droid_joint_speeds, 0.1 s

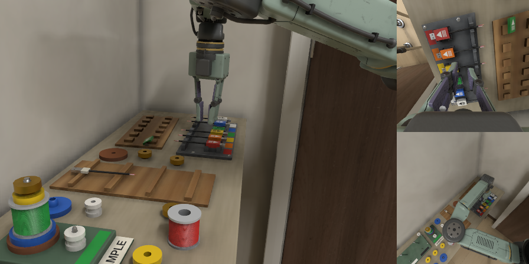R joints -40 106 88 118 75 84 16, 625 -148 68, 0 0 -100, 100 -6 0, 20. Torso joints 618. Base. Camera 420 617 276, 27 -91 -30, -96 -29 4

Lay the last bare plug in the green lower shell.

[-0.48, -0.16, -0.10, -0.21, 0.08, 0.21, 1.68, 0.83, 0.000, 0.000, 0.000, 0.00]
